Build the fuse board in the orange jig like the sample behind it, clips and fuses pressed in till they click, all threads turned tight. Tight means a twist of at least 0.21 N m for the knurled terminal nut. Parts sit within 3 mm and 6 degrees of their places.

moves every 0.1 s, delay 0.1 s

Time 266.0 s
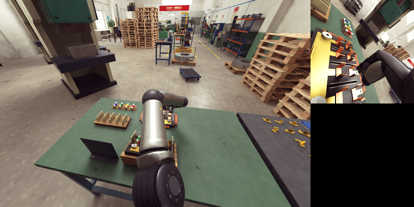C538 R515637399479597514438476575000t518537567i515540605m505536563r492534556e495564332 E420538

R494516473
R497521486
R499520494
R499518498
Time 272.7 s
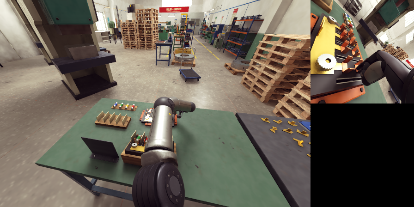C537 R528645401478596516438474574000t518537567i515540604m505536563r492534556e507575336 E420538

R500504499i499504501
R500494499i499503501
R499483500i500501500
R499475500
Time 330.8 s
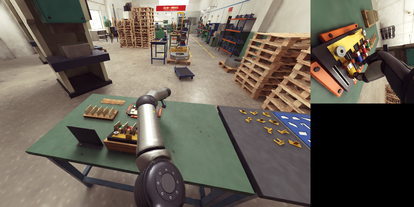C538 R494636414507593536402500518014t512521605i513556606m505538553r491535547e487570332 E420538

R433483486499502501500m500499506r500499505
R429488485499502502500t500501500i500499499m500499504r500500505
R428489484499502502500m500500503e459489478
R428489484m500500502e462492477
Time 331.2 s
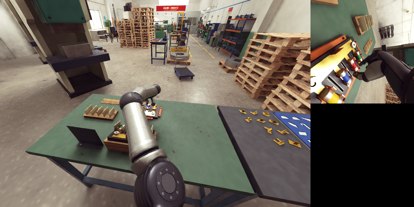C538 R474629410506593535402499520011t513523605i513556606m505537559r491534553e472564327 E420538

R428489484498502501500m500500502e465496477
R428489484e469497478
R428489484498502502500m500500501e472500479
R428489484m500500501e474503480
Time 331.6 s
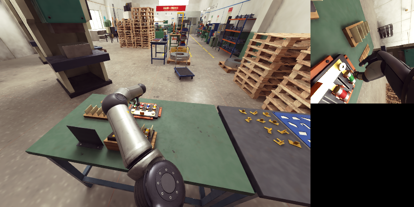C538 R450625406505594533402498522011t513523605i513556605m505537561r491534555e460561319 E420538

R429490485499502502500e477506481
R429489485m500500501e480508483
R431491485499502502500e483511487
R446502488
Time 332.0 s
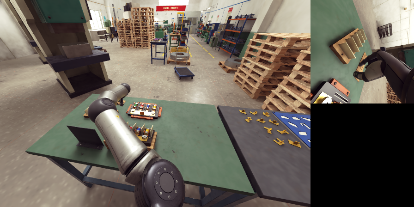C538 R426622401504595532403496524011t513523605i513556605m505537562r491534555e452562312 E420538

R465513491
R484515496
R494509498
hold
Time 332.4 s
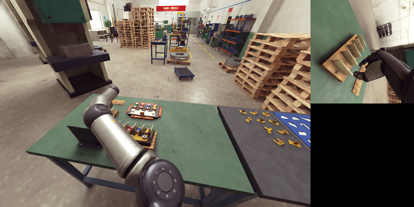C538 R412625398504595531403496525011t513523605i513556605m505537562r491534555e449567310 E420538

hold
R501499498
hold
hold
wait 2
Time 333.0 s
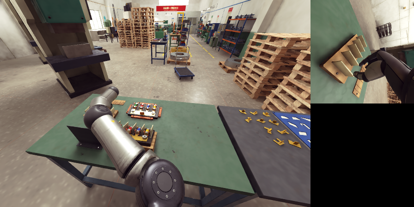C538 R411626398503595531403495525011t513523605i513556605m505537562r491534555e449568310 E420538

hold
R501498499
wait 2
R502512500
R503525500
R503534500
R502531500
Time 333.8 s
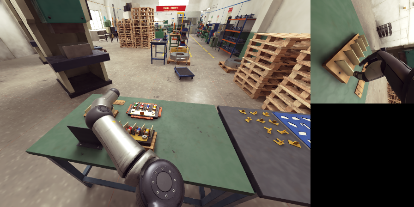C538 R412631398503595531403495525011t513523605i513556605m505537562r491534555e449569311 E420538

R500520499
hold
hold
hold
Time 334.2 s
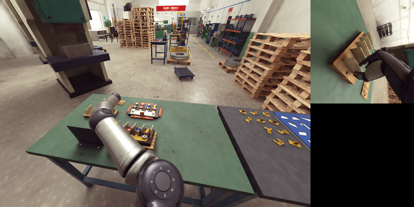C538 R412637398503595531403495525011t513523605i513556605m505537562r491534555e449573312 E420538

hold
R501499499t500505500i500496500
hold
Rt500505500i500496500
Rt500505500i500496500
Rt500505500i501496500
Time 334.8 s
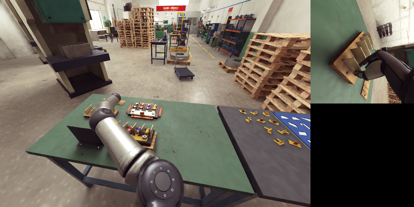C538 R412638398503595531403495525004t513527605i513552605m505537562r491534555e449573312 E420538

Rt500505500i501496500
Rt500505500i501496500
Rt500505500i500496500
Rt500502499i500498500
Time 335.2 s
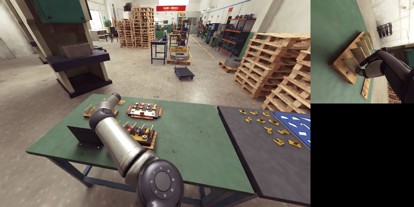C538 R412638398504595531403495525000t513533605i514548605m505537562r491534555e450573312 E420538

Rt500505498i500495498m500500499r500500499
Rt501508497i501492497m500500497r500500498
hold
Rt501509497m500500497r500500498
Rm500500497r500500498
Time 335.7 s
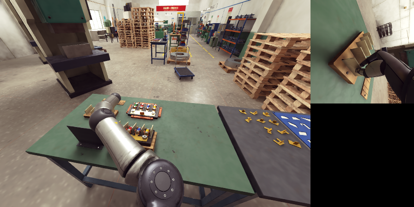C538 R412638398503595531403495525000t513534605i514546605m505537559r491534553e450573312 E420538

Rr500500498
Ri501492497m500500497r500500498
hold
Rm500500498r500500498
R501496498
R501483499m500500498r500501498e499494498
R504469499e498486496
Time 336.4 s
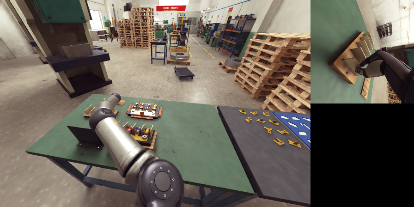C538 R412637398504595531403495525000t513534605i514546605m505537555r491534550e449573312 E420538

R519463502499500500500e502481500
R538466505499500499500
R556477509498500499500
R566485512498500498500
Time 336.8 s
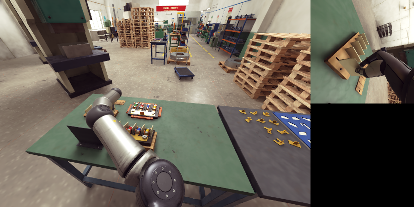C538 R417628399504595531403496525000t513534605i514546605m506537554r491535548e450567312 E420538

R570491513497500498500
R571493512497499498500e525493519
R571494512498499498500
R571495512498499498500
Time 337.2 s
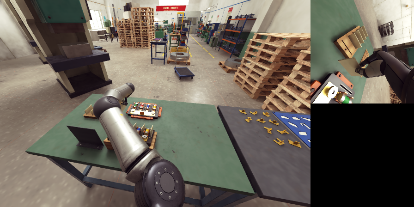C538 R439624403506596528403498525000t513534605i514546605m506537553r491535548e457562317 E420538

R571497512498500498500
R572498512497500498500e537504522
R572498512497500497500e539508522
R572498512e542511522
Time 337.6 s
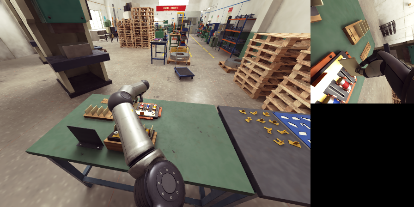C538 R462623408507596525403501524000t513534605i514546605m506537553r491535548e467561324 E420538

R571498512498500497500e546513521
R570499512498500498500e551517519
R567503511498500498500
R560509509498500498500
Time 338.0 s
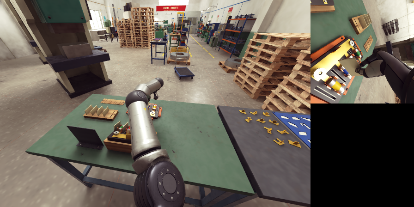C538 R486622412510597523403504524000t513534605i514546605m506537553r491535548e482565330 E420538

R541518506
R521523503
R506519500
hold
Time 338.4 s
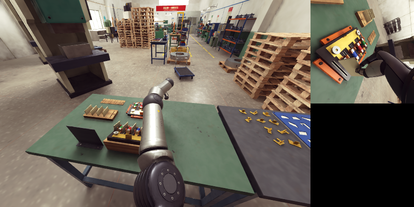C538 R502627415511597521403506524000t513534605i514546605m506537553r491535548e496572334 E420538

hold
hold
hold
hold
hold
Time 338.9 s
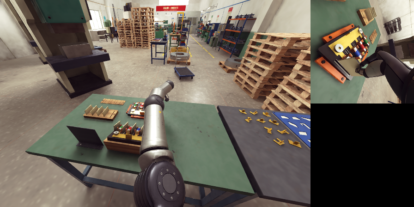C538 R502630415512597521403506524000t513534605i514546605m506537553r491535548e497573334 E420538

R498499498
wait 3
R499499499
hold
hold
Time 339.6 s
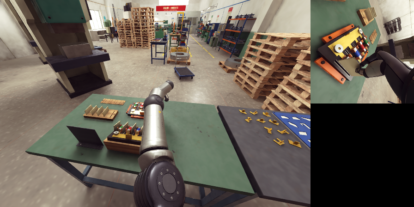C538 R502630415512597521403506524000t513534605i514546605m506537553r491535548e496573334 E420538

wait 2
R500500497502502502500
R501501496503503504500
R500502496503503504500
R500502497
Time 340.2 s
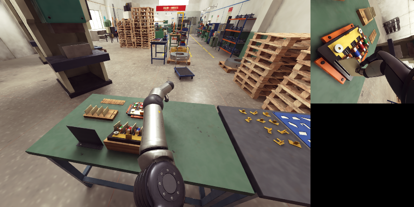C538 R502630414510597522403504525000t513534605i514546605m506537553r491535548e495572334 E420538

R500503498
R500504499
R500505499
R499504499
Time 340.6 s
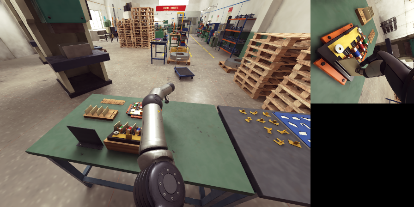C538 R502632414508597523404502527000t513534605i514546605m506537553r491535548e495571334 E420538

R499503499
R499502499
R501501498502501501500
R502501497504501503500
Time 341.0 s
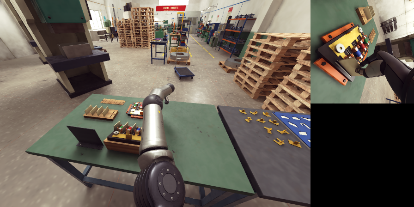C538 R502633414508597523404502527000t513534605i514546605m506537553r491535548e495572334 E420538

R504502495507501506500
R505503493509500508500
R504502494508500507500
hold
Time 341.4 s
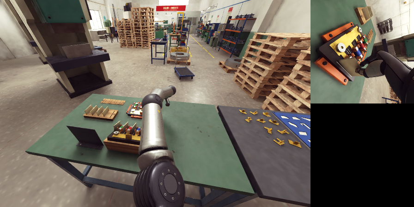C538 R503634414503596529404495528000t512534604i514546605m506537553r491535548e494570334 E420538

R500500498
R500500498500500500500
hold
R500499498
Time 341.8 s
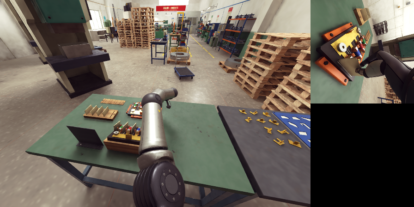C538 R503635413500594533404490527000t512534604i514546605m506537553r491535548e494569333 E420538

R499500498
R499502498
R499505498
R500507498
